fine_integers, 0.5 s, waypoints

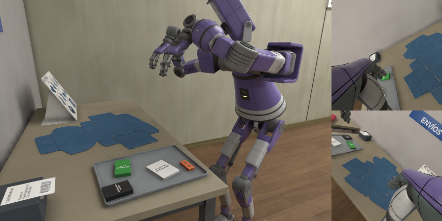R 302 -396 1110, 0 0 -100, 100 0 0, 96, tips 15 -12 123, 21 106 124, 4 106 125, -13 107 122. L 477 -90 1116, 0 0 -100, -100 0 0, 96, tips 15 12 123, 21 -106 124, 4 -106 125, -13 -107 122. Base. Camera 1104 658 1230, -59 -75 -29, -78 62 -1
30245,-39635,110962,22202,22205,16,9600,1493,-1202,12307,2112,10564,12424,394,10633,12533,-1255,10668,12163,47668,-9024,111627,22205,-22198,30,9600,1508,1200,12308,2106,-10573,12421,399,-10628,12528,-1252,-10684,12157,0,0,0

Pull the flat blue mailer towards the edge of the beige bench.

30233,-39688,110968,22189,22202,54,9600,1492,-1200,12307,2112,10562,12425,393,10631,12533,-1256,10666,12164,47637,-9099,111681,22210,-22203,25,9600,1508,1200,12308,2106,-10573,12421,399,-10628,12527,-1252,-10684,12157,1502,-7901,-258
